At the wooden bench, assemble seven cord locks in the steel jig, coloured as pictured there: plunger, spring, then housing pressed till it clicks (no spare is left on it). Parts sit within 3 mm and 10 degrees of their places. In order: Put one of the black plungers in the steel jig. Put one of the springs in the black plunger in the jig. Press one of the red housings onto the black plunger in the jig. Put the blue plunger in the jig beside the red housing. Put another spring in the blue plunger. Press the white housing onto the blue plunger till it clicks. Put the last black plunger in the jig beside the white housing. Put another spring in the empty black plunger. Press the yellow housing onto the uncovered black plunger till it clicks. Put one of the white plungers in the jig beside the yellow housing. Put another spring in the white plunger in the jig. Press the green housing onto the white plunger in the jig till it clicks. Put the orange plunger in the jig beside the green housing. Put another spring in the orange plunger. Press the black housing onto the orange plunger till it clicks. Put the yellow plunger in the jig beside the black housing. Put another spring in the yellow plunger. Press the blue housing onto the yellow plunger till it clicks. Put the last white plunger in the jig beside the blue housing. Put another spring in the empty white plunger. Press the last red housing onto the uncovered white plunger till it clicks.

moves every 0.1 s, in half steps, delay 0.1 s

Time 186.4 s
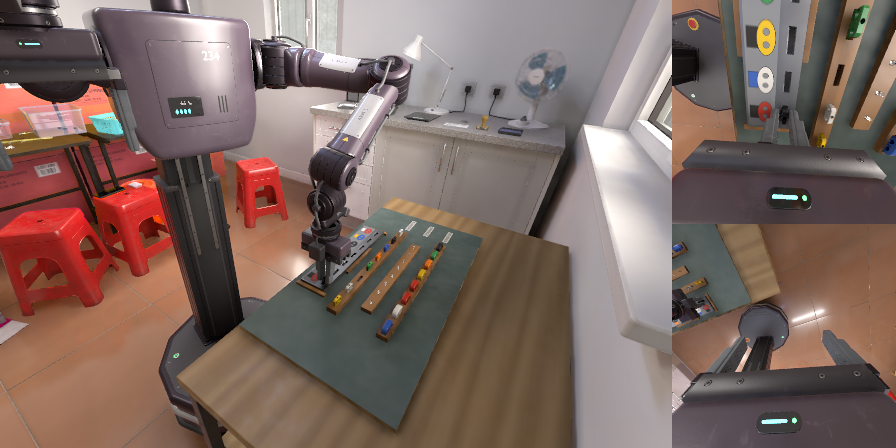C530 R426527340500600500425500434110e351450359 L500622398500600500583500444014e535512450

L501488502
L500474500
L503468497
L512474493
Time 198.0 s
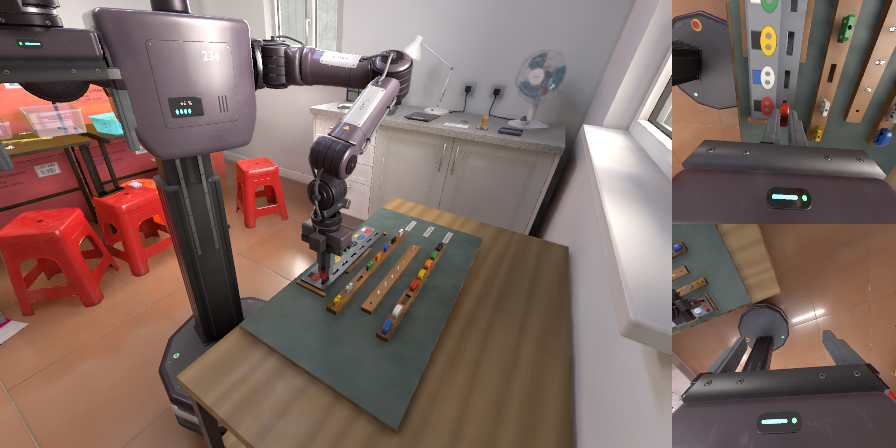C530 R426527341500600500425500434110e351450359 L500616398500600500583500444011e535510451

L499510503
L499510503
L501510502e496502491
L500510500
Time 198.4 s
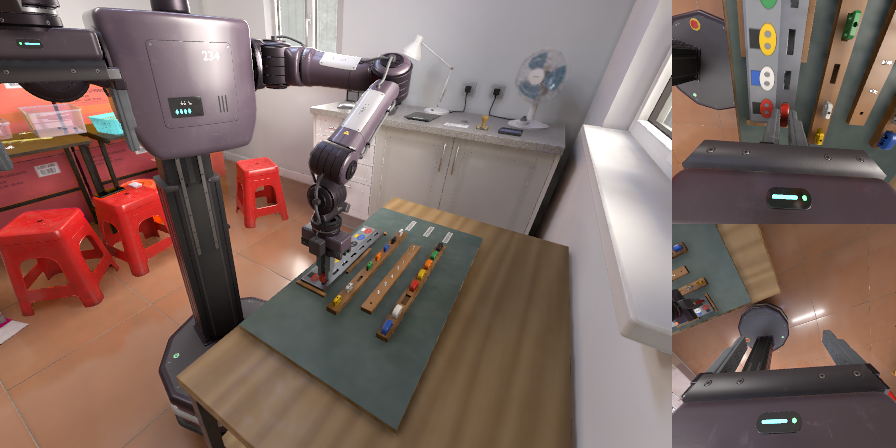C530 R426527341500600500425500434110e351450359 L500619398500600500583500444011e535511451

L500510500
L499512503
L499518503
L499522503
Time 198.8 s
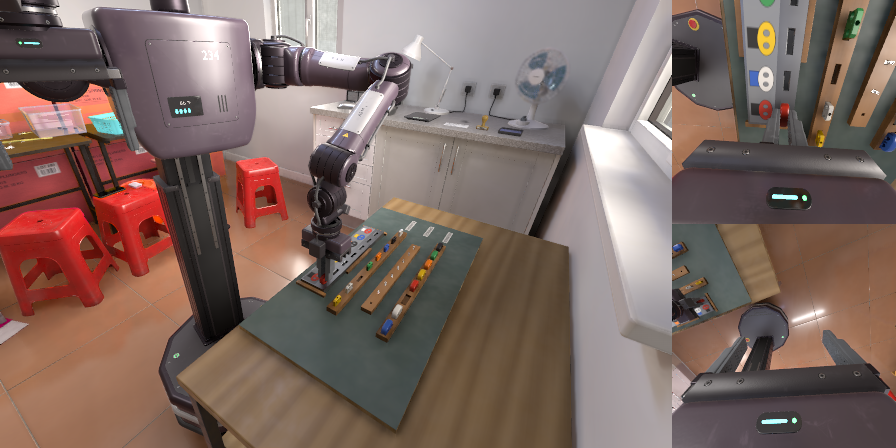C530 R425527341500600500425500434110e351450358 L500620397500600500583500444011e535511450

L499526503
R502500499 L499530503
L499534503
L500500500
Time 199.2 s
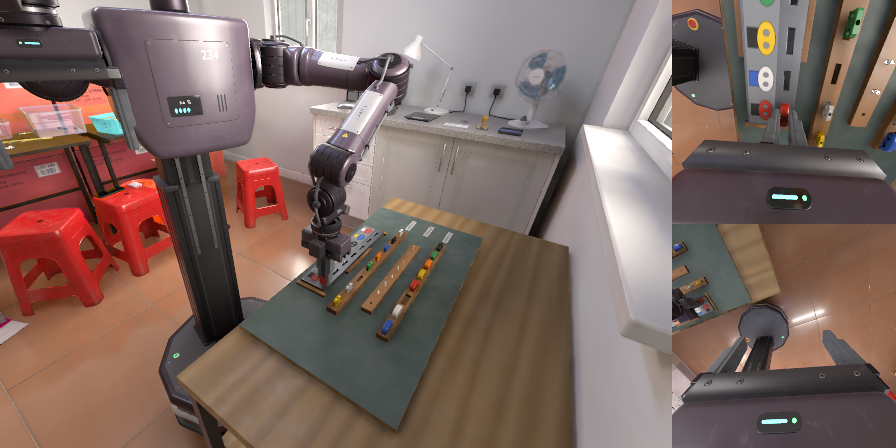C530 R425527341500600500425500434110e352450358 L500620397500600499583499444011e535511450

L501500502
hold
hold
hold
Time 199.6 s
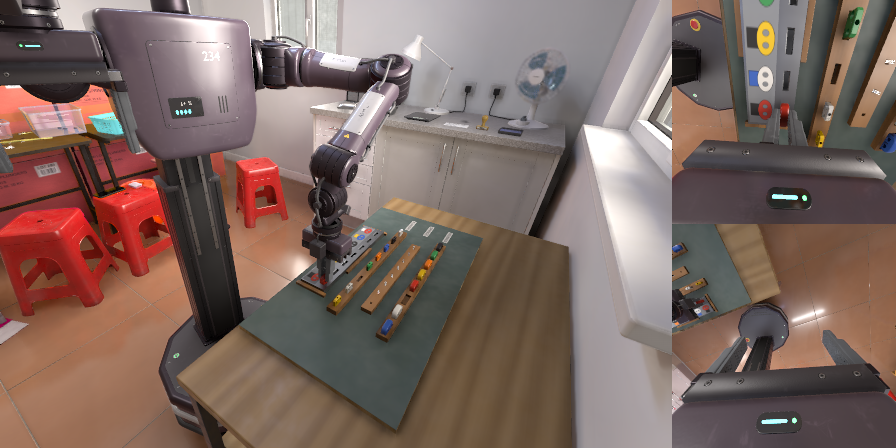C530 R426527340500600500425500434110e352451358 L500620397499600500583501444011e535511450

hold
L498500501500500500512
hold
hold
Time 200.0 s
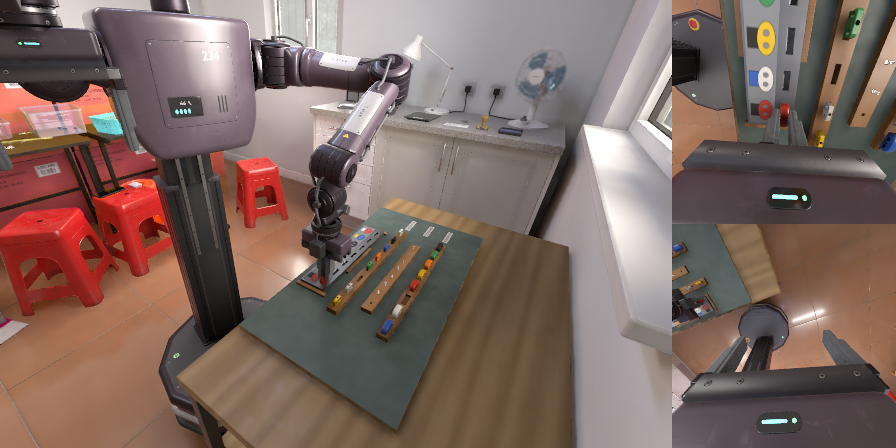C530 R426527340500600500425500434110e351450359 L500620397500600500583500444011e535511450

hold
L499500503
hold
L499492503
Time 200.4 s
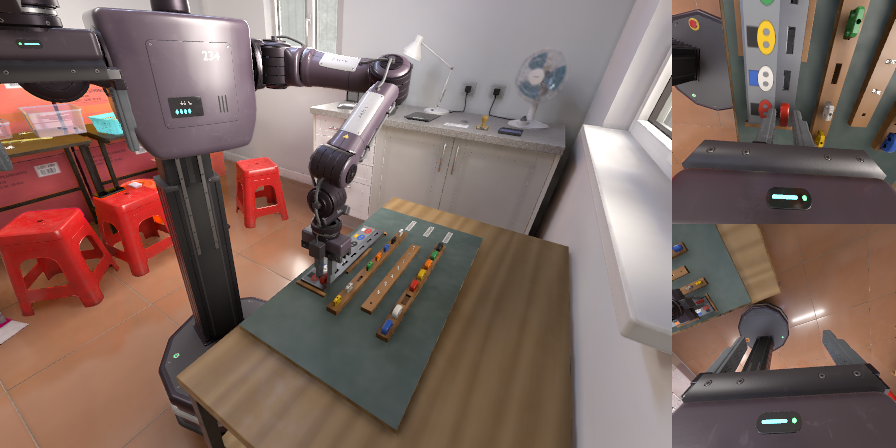C530 R426527340500600500425500434110e351450359 L500620397500600500583500444023e535512450

L499478503
L503472503500500500492
L511480511
L522490521
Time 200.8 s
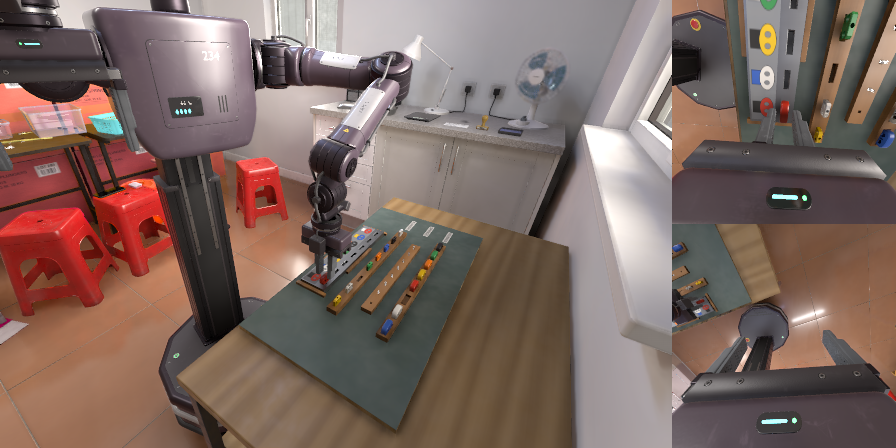C530 R426527340500600500425500434110e351450359 L500617398500600500583500444023e535510451

L539496535
L555500548e514486559
L570500561e512484573
L579498568e510490585
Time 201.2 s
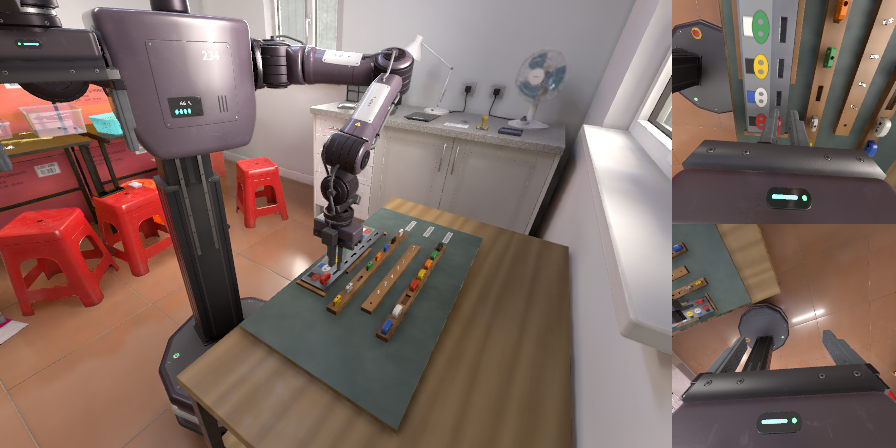C530 R426527340500600500425500434110e351450358 L509616404500600500583500444015e538508461

L582500569e504500592
L582500569e496508593
L582500569
L578498565
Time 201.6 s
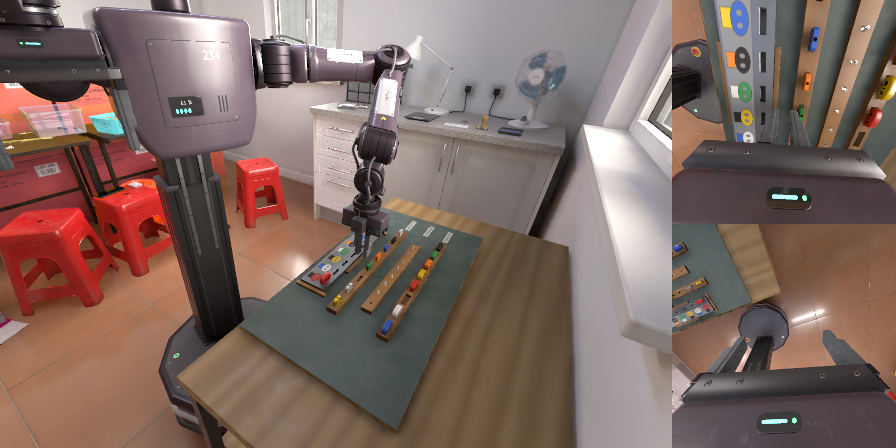C530 R426527341500600500425500434110e351450358 L527615419499600500583500444015e538507481

L567498554
L549504542
L532514530
L518522516e498514505
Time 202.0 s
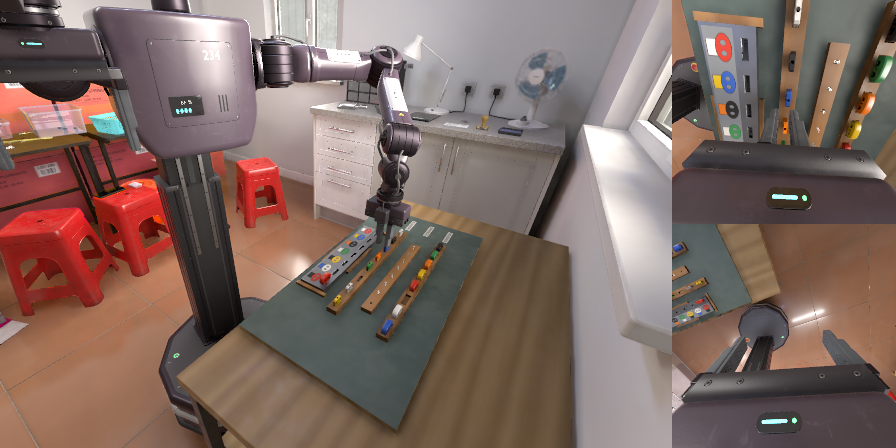C530 R426527341500600500425500434110e351450358 L541616431499600500583500444015e536507494

L507526506
L499522503
L497510499
hold
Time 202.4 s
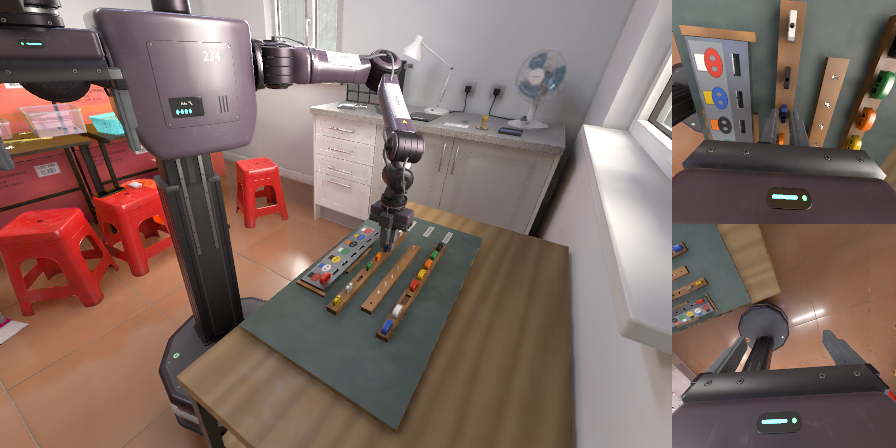C530 R426527341500600500425500434110e351451359 L544621433499600500583500444015e536510494

L498498501
hold
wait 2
L497496503499500498496
hold
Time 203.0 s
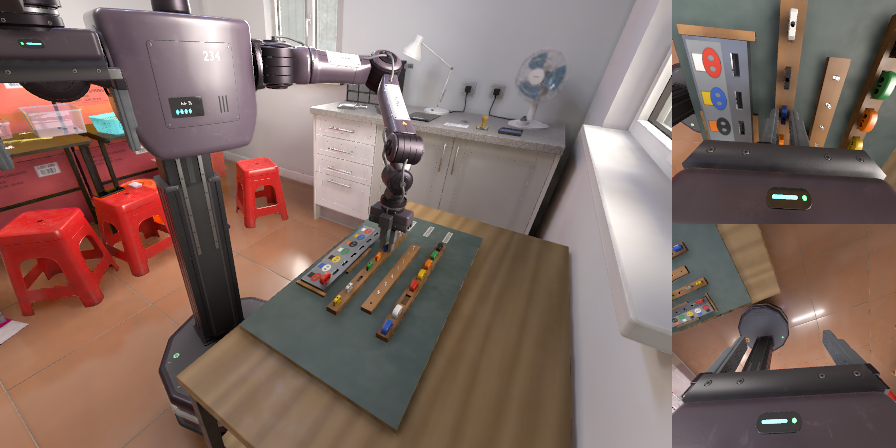C530 R426527341500600500425500434110e351451359 L544622433500600500583500444015e536510494

L498498501
L497498499500500500497
hold
L498498501500500500497
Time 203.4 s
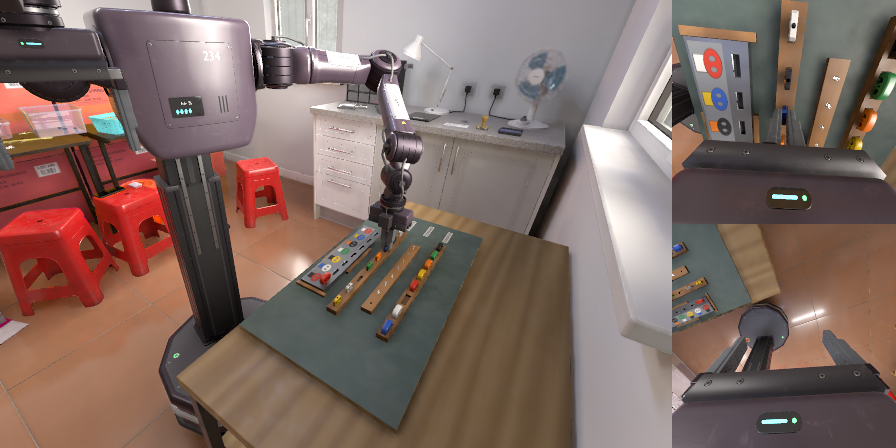C530 R426527341500600500425500434110e351451359 L544621434500600500583500444007e536510495

hold
hold
L498494501500500500506
L498480501
L495466498
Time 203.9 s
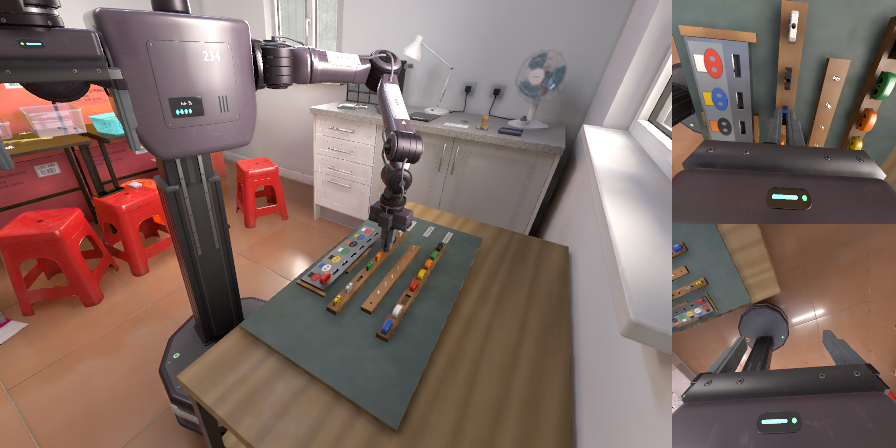C530 R426527341500600500425500434110e351451359 L544621434500600500583500444006e536510495

L488460492
L477464488
L464476476
L451488467
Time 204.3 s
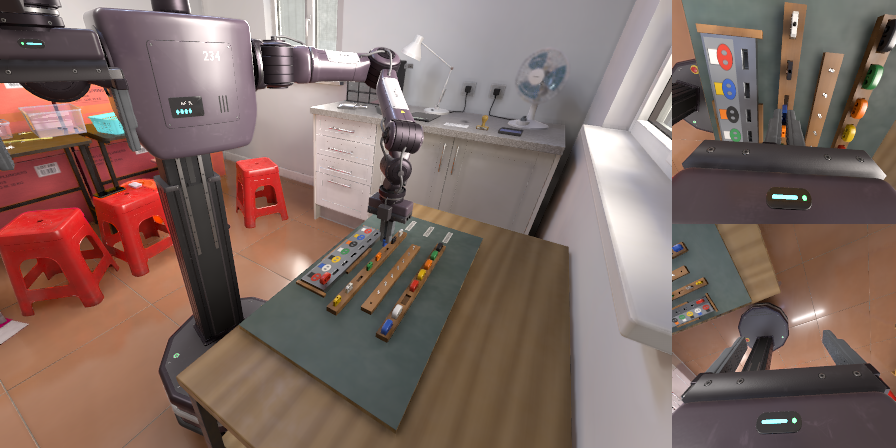C530 R426527341500600500425500434110e351451359 L542614432500600500583499444006e535508497

L438496457
L429498452e513498438
L427498451
L429498450
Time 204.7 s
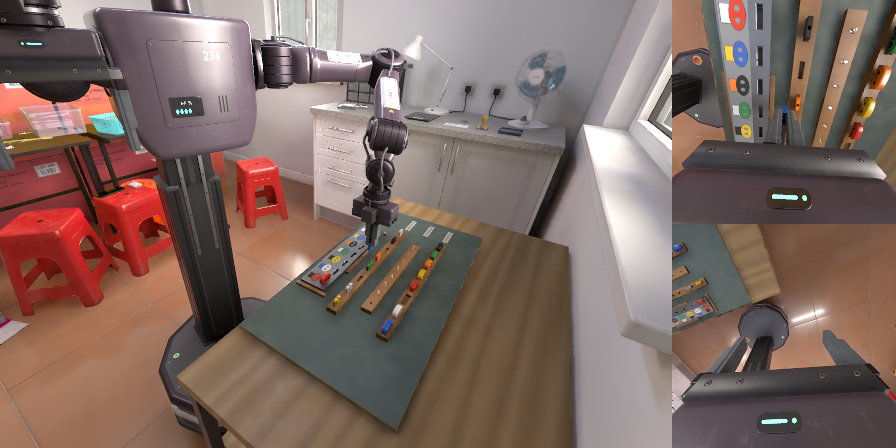C530 R426527341500600500425500434110e351450358 L529612423500600500583500444006e538508488

L427498451
L430498454
L441498460
L454504470
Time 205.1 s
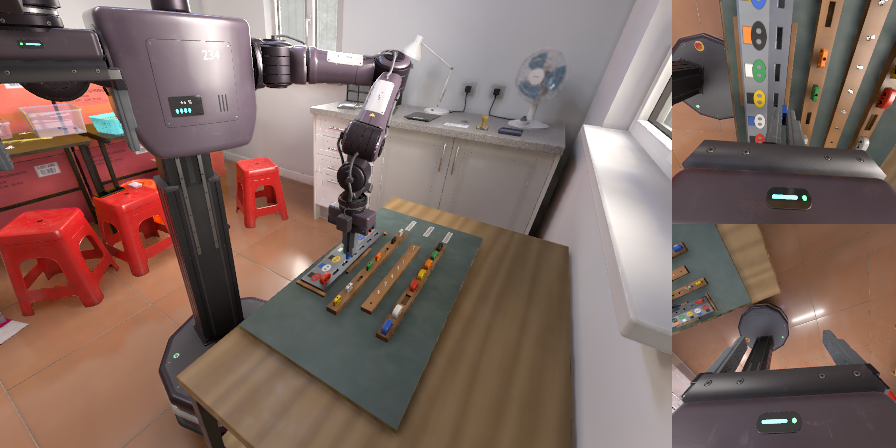C530 R426527341500600500425500434110e351450358 L514612412501600500583500444006e539510473

L470516480
L483526492
L493528499e497510484
L500522500
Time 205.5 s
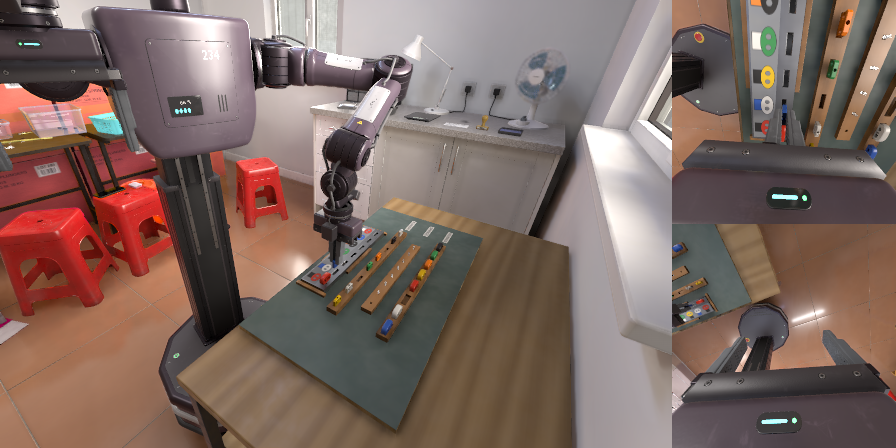C530 R426527340500600500425500434110e351450358 L507615407500600500583500444006e538513465

L500512500
hold
hold
hold
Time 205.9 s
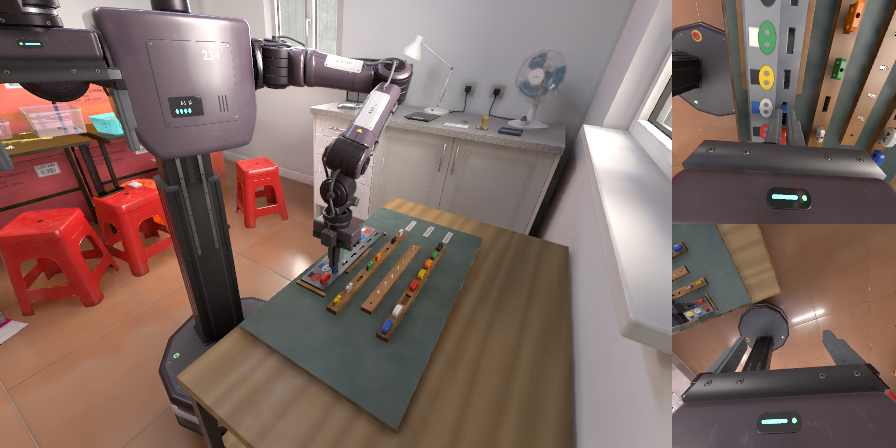C530 R426527341500600500425500434110e351450358 L506619407500600500583500444006e538514464

hold
hold
L501498502
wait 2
L499500503
hold
L499502503
L499506503
L499510503
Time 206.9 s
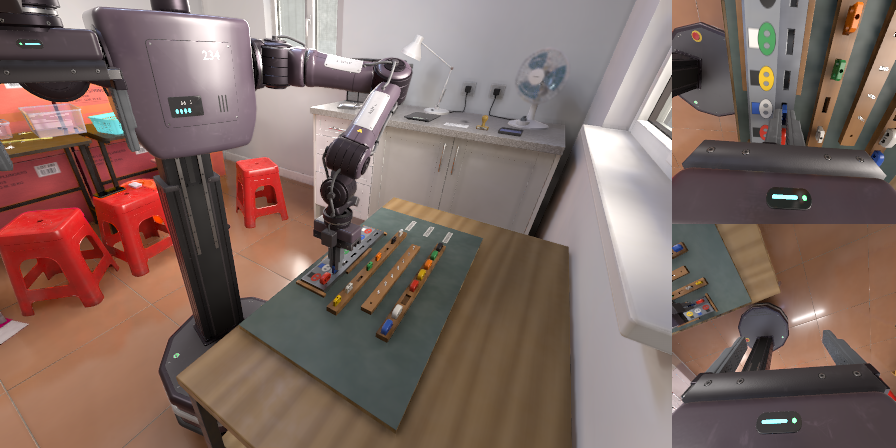C530 R426527341500600500425500434110e351450358 L507619407500600500583500444006e538514464

L498510501
L498508501
L498504501
hold
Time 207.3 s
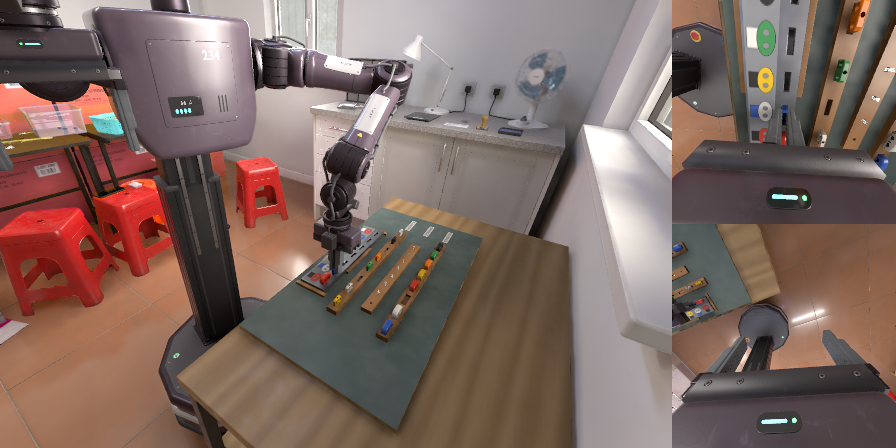C530 R426527340500600500425500434110e351450358 L507621407500600500583500444006e538515463

hold
L498500501500500500510
L500500500500500500508
hold
L499498503
hold
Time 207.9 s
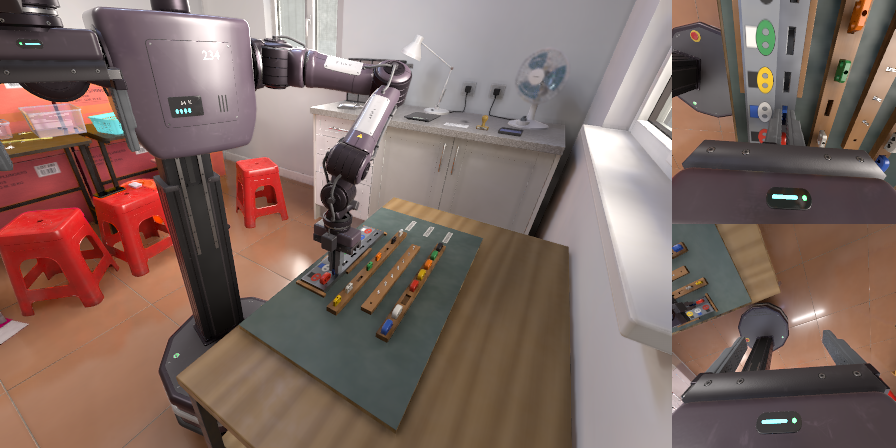C530 R426527341500600500425500434110e351450358 L507622407500600500583500444010e538515463

hold
L500496500
L500484500
L500470500
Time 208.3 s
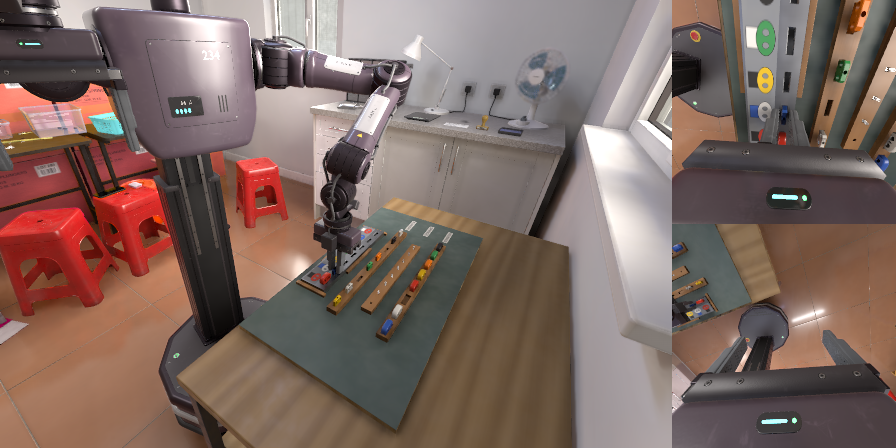C530 R426527341500600500425500434110e351450358 L507621407500600500583500444014e538515463

L507470495
L519478490
L535486476
L551494463
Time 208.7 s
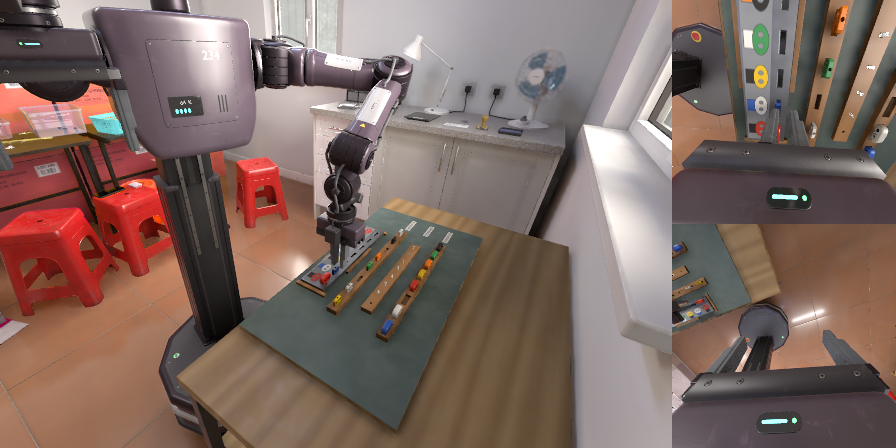C530 R426527341500600500425500434110e351450358 L510616405500600500583500444014e538512464

L566500452e496492469
L577500445e494494466
L570498450e492496462
L557500460
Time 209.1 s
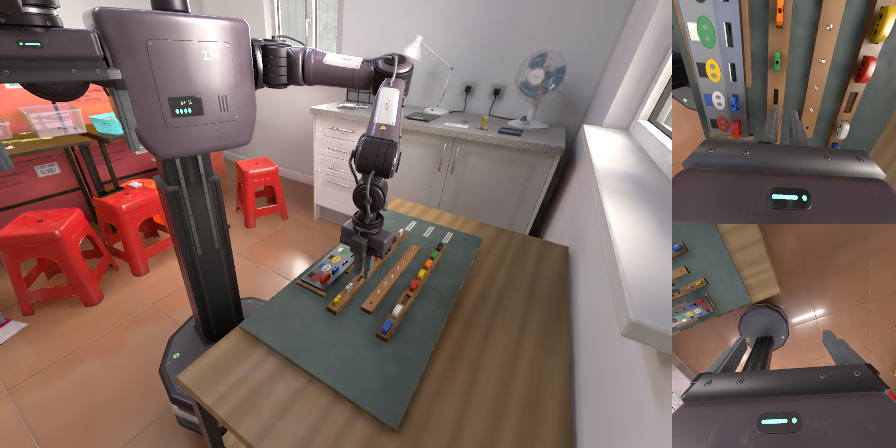C530 R426527340500600500425500434110e351450358 L525615394500600500583500444014e537511459

L538512473
L522524484
L509530496
L503530501
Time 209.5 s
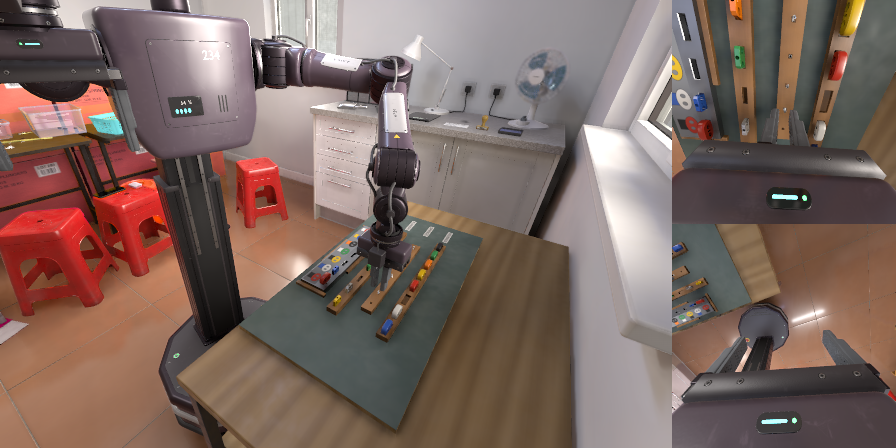C530 R426527340500600500425500434110e351450358 L533619389500600500583500444014e536512453

L498518501
hold
hold
hold
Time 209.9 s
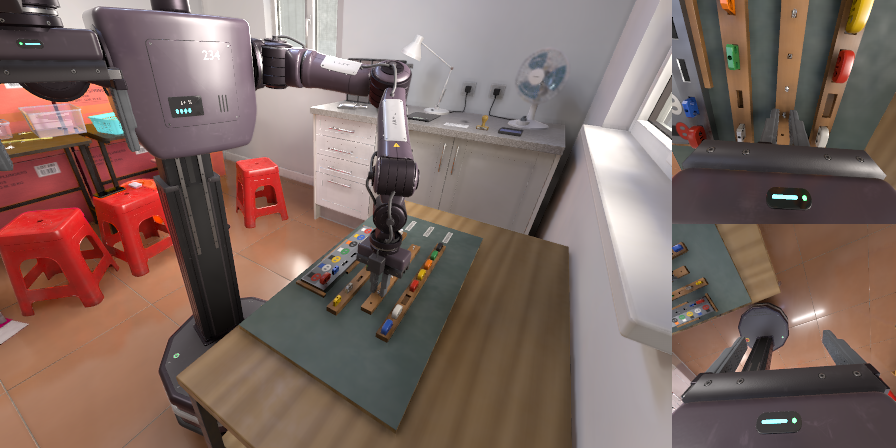C530 R426527340500600500425500434110e351450358 L532623388500600500583500444014e535515452

L501498502500500500496
hold
hold
hold
L498498501500500500497
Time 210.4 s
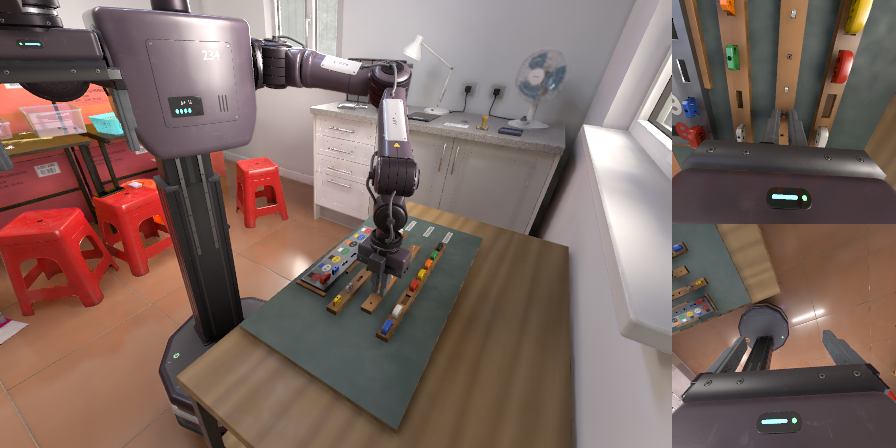C530 R426527340500600500425500434110e351450358 L533623389500600500583500444010e535515452

hold
L499498503500500500497
hold
L499496503
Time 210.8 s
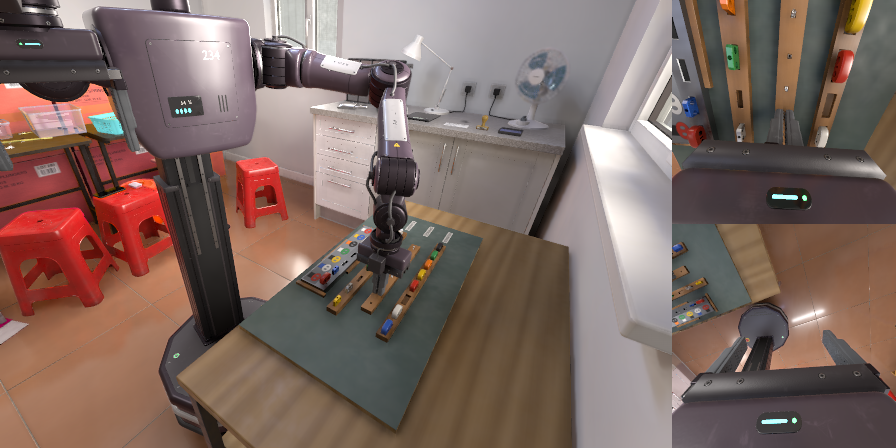C530 R426527340500600500425500434110e351450358 L533622388500600500583500444002e535515452

L499484503
L499470503
L490462507500500500506
L478462514
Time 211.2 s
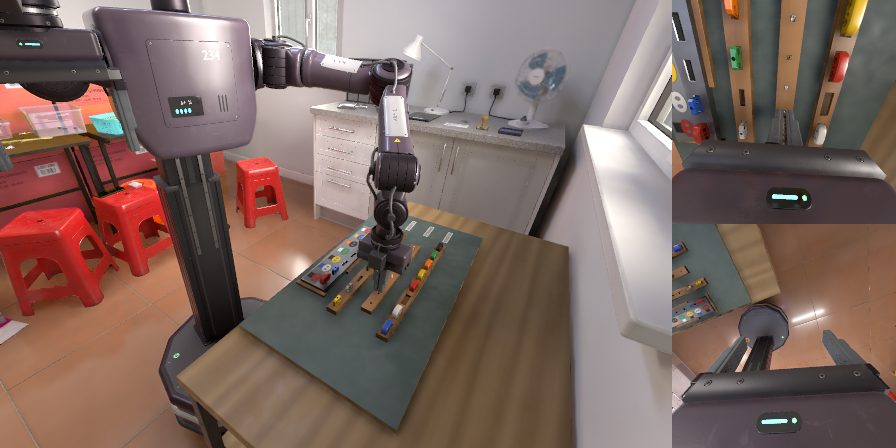C530 R426527340500600500425500434110e351450358 L533619389500600500583500444002e536513453

L462472529
L447486540e507490525
L432494549e506496530
L421498555e506502528
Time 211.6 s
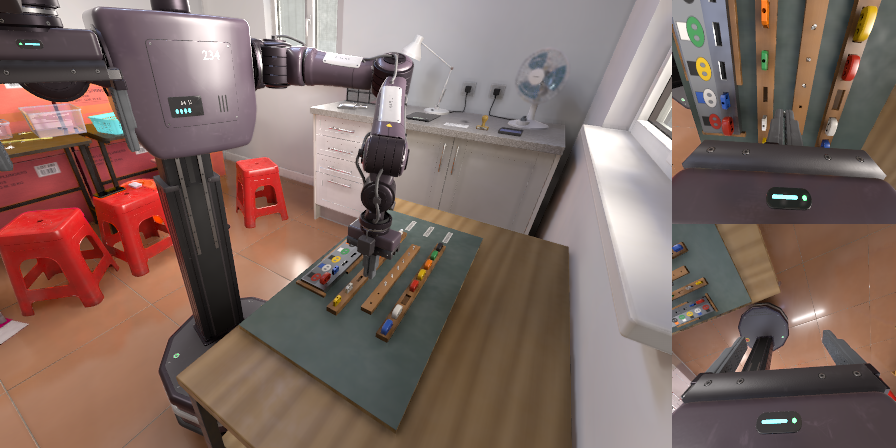C530 R426527341500600500425500434110e351450358 L525613394500600500583500444003e537510459

L425500554e504506524
L440500543e503508516
L458504529e502502506
L474510520
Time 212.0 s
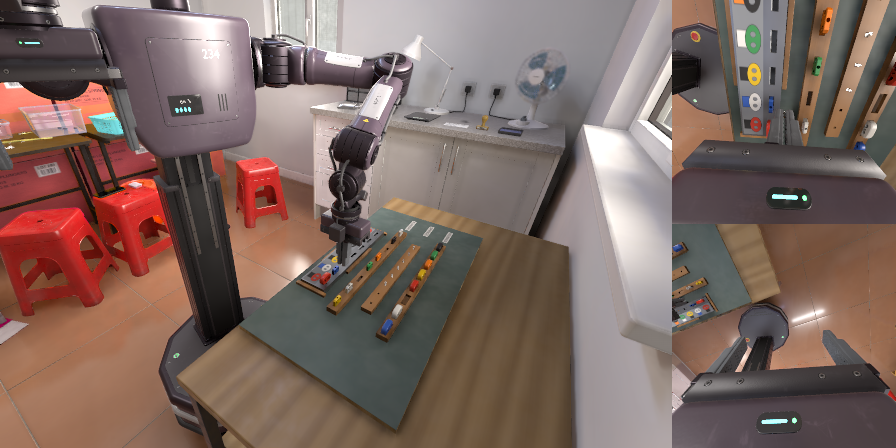C530 R426527341500600500425500434110e351450358 L510613405500600500583500444003e538511464

L488510507
L497512503
hold
hold
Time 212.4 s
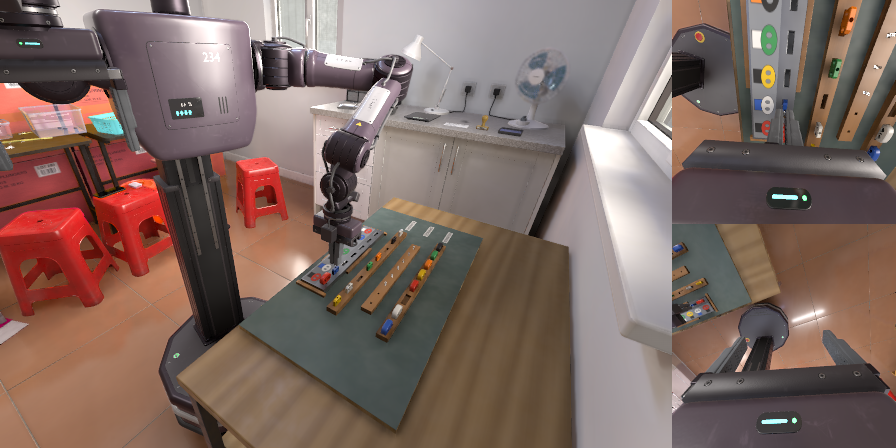C530 R426527340500600500425500434110e351451359 L506616407500600500583500444003e538512464

hold
L498500501
L499502503
L499506503
L501508502
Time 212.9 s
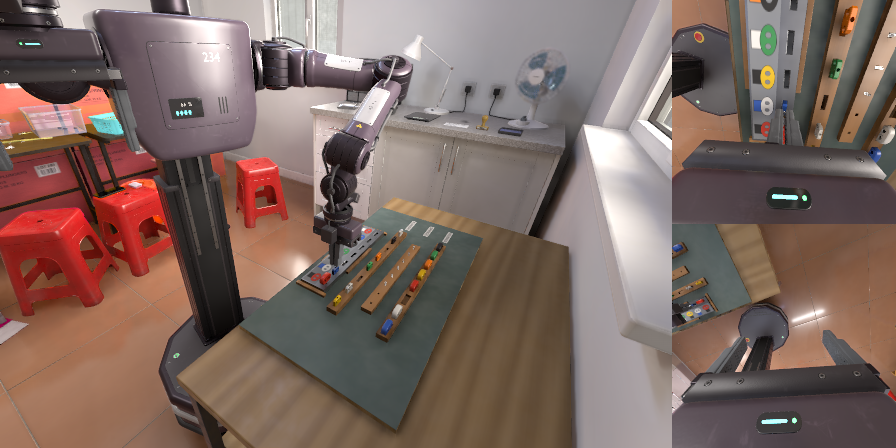C530 R426527340500600500425500434110e351451359 L507616407500600500583500444003e538512464

L498510501
L498510501
L498506501
hold
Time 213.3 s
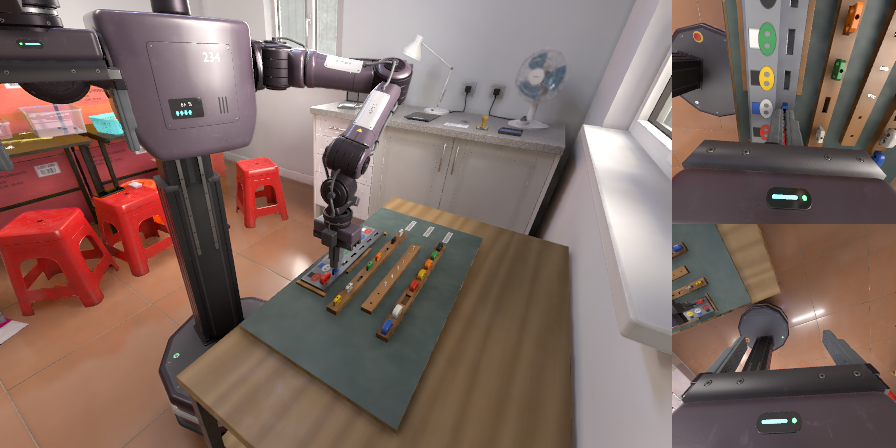C530 R426527340500600500425500434110e351451359 L507619407500600500583500444003e538513464

hold
L501498502500498500510
hold
hold
hold
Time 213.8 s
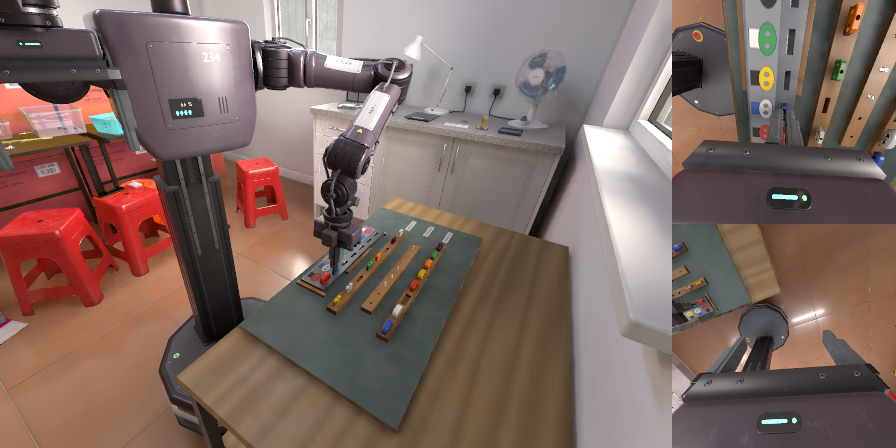C530 R426527341500600500425500434110e351451359 L507619407500600500583500445010e538514464

hold
L498488501
L498474501500500500508
L503478497
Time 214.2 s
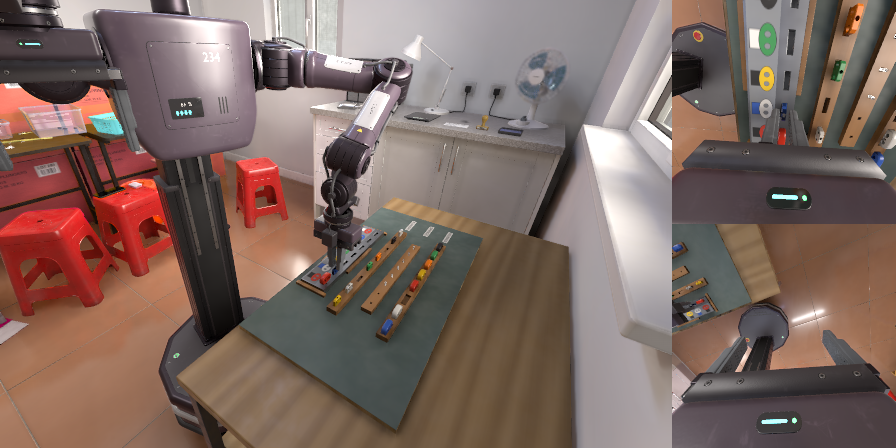C530 R426527340500600500425500434110e351451359 L507618407500600500583500445013e538513464

L511492491
L525498476
L536498463
L550498450
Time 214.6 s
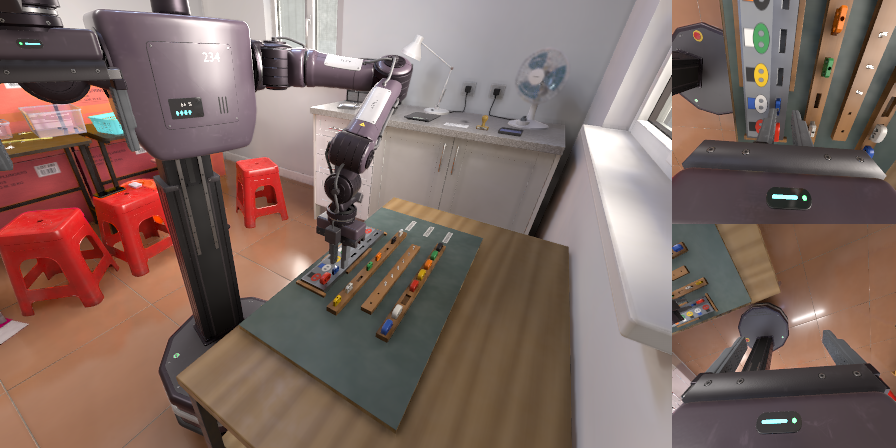C530 R426527341500600500425500434110e351451359 L510615404500600500583500445021e538512463

L557498441e492494462
L562498436e489494455
L565500438e487498454
L565500438e482502449
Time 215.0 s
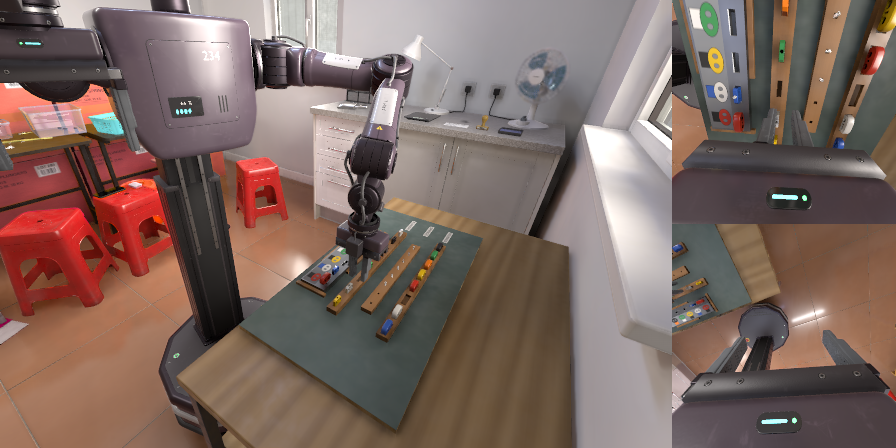C530 R426527340500600500425500434110e351450359 L522615392500600500583501445021e536511455

R499498503 L563498438e478500444
L556498443
L548498454
L532506469497500499500
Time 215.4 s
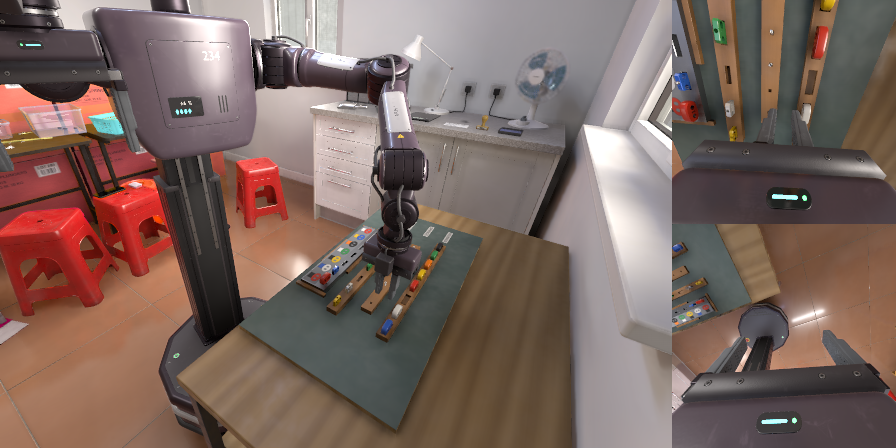C530 R426527341500600500425500434110e351451359 L536615378499600501583501445021e532512443

L519520483
L508528494
L502528499
L501518502
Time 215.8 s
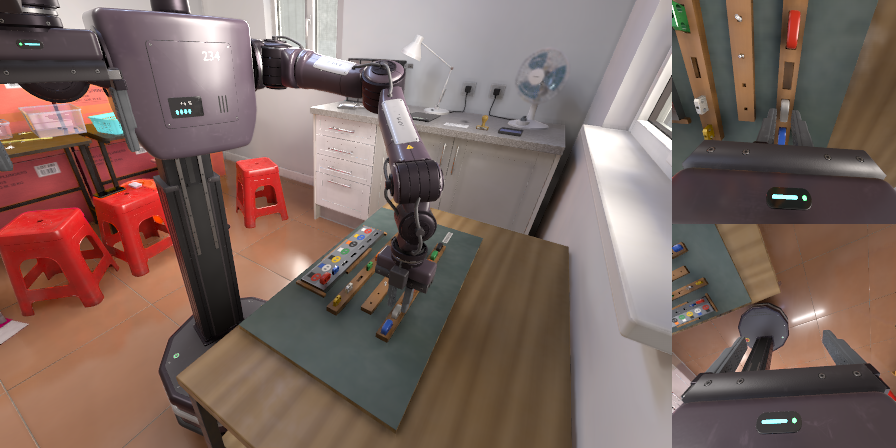C530 R426527341500600500425500434110e351451359 L541619373500600500583500444021e529515438

L499506503
hold
hold
L499498503500500500479
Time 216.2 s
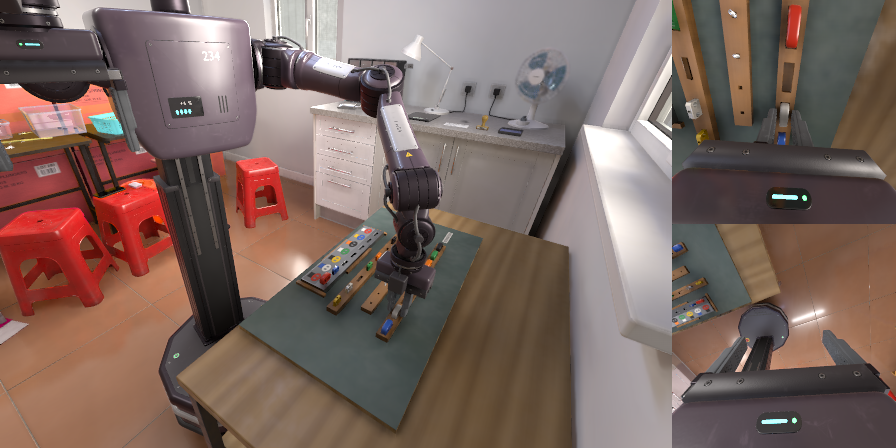C530 R426527340500600500425500434110e351451359 L541622373500600500583500445021e529516437

hold
hold
hold
hold
hold
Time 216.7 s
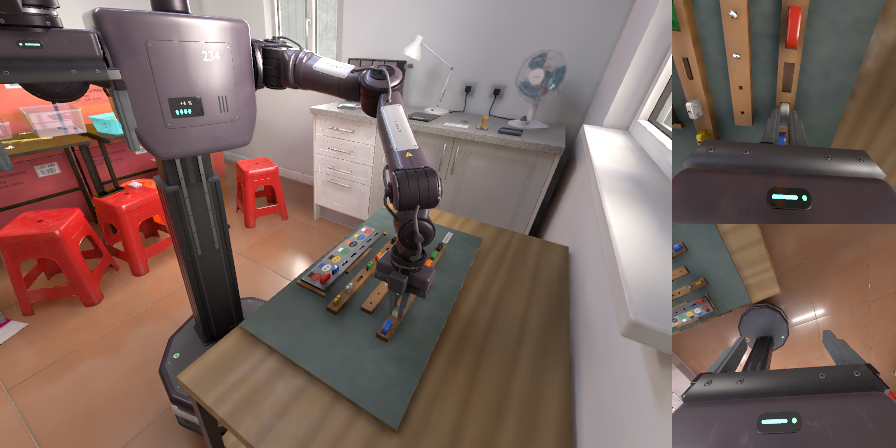C530 R426527340500600500425500434110e351451359 L541622373500600500583500444011e529516437

hold
L499488503
L499472503
L494462507
L485460515
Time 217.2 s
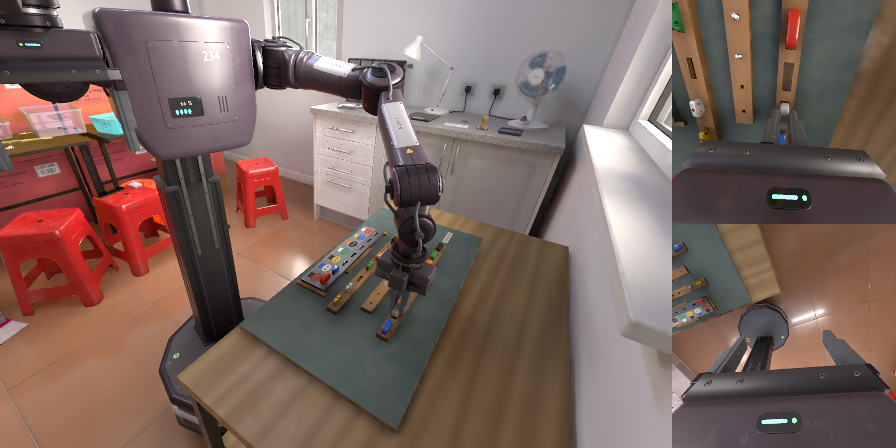C530 R426527340500600500425500434110e351451359 L541619373500600500583500444011e529515438

L472468527
L461482541
L450492552
L439498561e517492545
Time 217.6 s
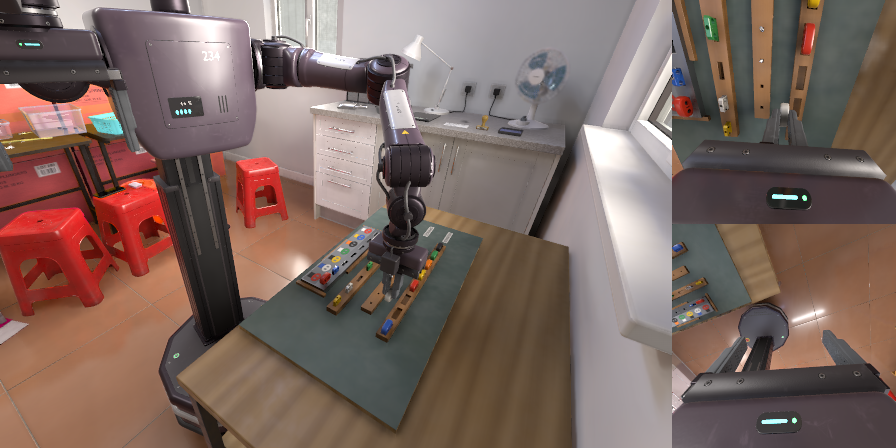C530 R426527340500600500425500434110e351451359 L536613378500600500583500445011e533511445

L435500567
L433500568
L433500568
L434498565
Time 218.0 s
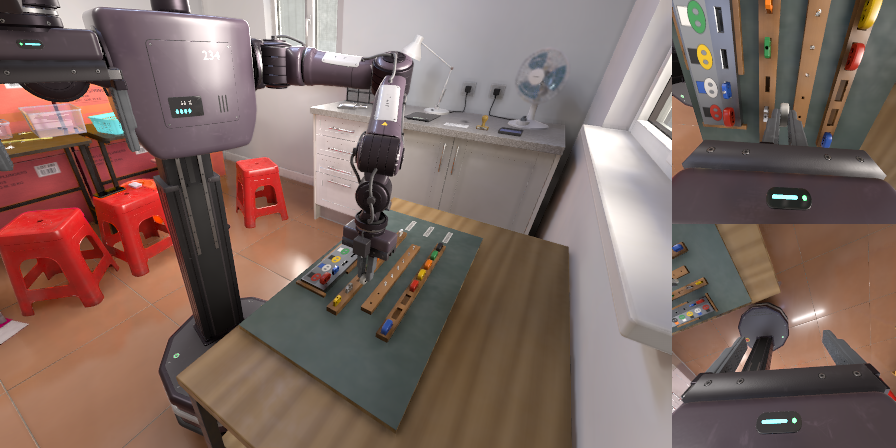C530 R426527341500600500425500434110e351450358 L522613392500600500583500445011e537510457

L442498557
L451500549e505496522
L466506536e499502509
L479510522e501508506
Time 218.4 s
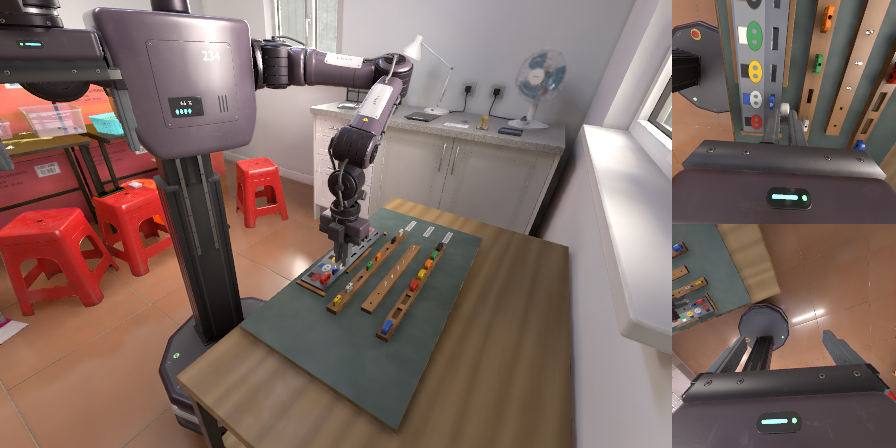C530 R426527341500600500425500434110e351451359 L509613405500600500583500445011e538511464

L489508511e500504500
hold
hold
hold
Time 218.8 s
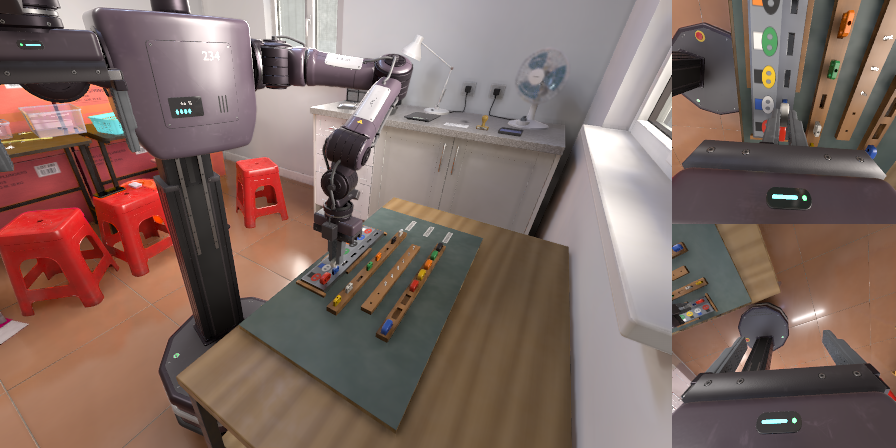C530 R426527340500600500425500434110e351451358 L507614407500600500583500445011e538511465

hold
L498500501
L497504499
L498506501
L499508503
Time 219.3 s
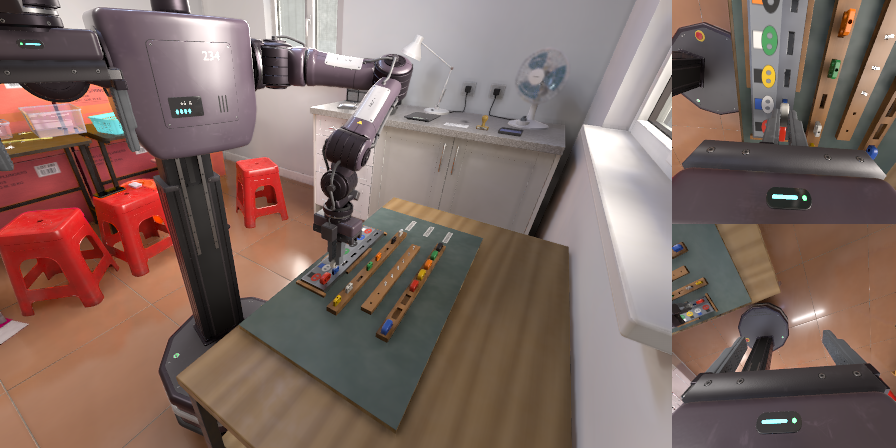C530 R426527341500600500425500434110e351450359 L507615407500600500583500444011e538512465

L499510503
L498512501
L500510500
L498510501
